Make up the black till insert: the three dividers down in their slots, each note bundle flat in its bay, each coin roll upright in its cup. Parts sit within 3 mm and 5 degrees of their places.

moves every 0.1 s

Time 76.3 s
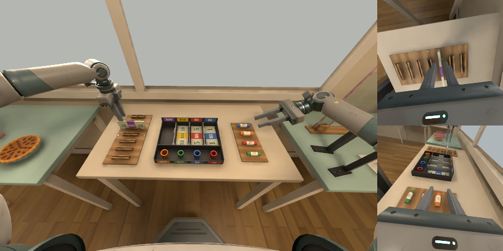C547 R584619367413550501501500600044e649577282 L402624380500600500502500600026e357545308 E500547

L501511499
L501519499e503508504
L501523499e503510504
L500521500e504508505
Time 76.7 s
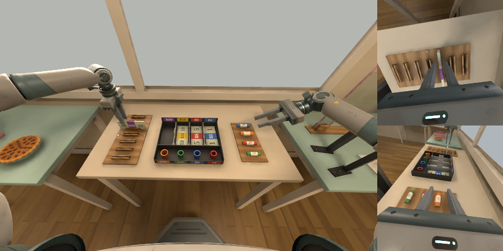C547 R584619367413550501501500600044e649577282 L403630380500600500502500600026e357547309 E500547

L500515499
hold
hold
hold
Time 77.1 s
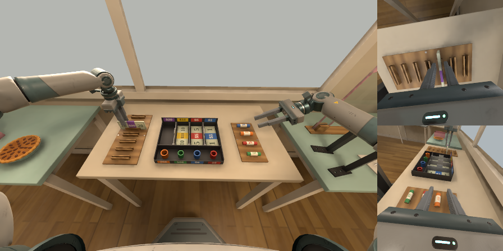C547 R584619367413550501501500600044e649577282 L403633380500600500502500600026e358548309 E500547

L499500499500501500474
hold
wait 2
L500498499
L500493499
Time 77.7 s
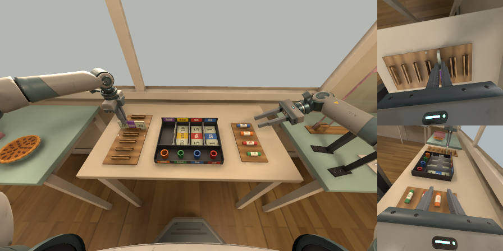C547 R584619367413550501501500600044e649577282 L403633380500600500502500600007e358548309 E500547

L500485499500499499500
L502474498500496498500
L505465497498492497500
L509462496496486496500
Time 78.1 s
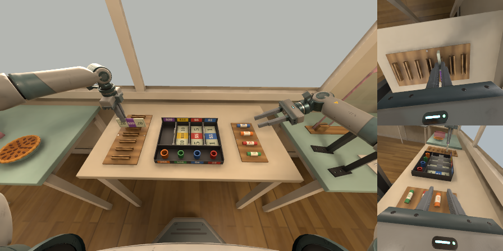C547 R584619367413550501501500600044e649577282 L403626380501600499499501600007e357546308 E500547

L512462495495481495500e506484504
L515463494494478495500
L517465493493476494500
L521470491493476493500
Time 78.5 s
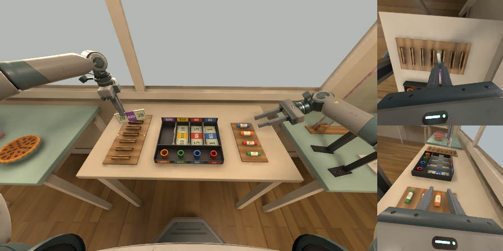C547 R584619367413550501501500600044e649577282 L408614378507600494477507597007e358541309 E500547

L525477489493475493500
L530486486493475493500
L535494484493476493500
L538499482493476493500e503502504
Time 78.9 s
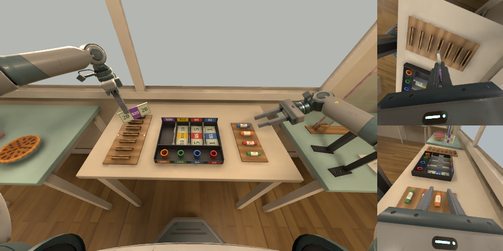C547 R584619367413550501501500600044e649577282 L417609375517598490452517586007e359539309 E500547

L540501482493476493500e502500502
L541501482493475493500
L541501482493475493500
L541501482493476493500
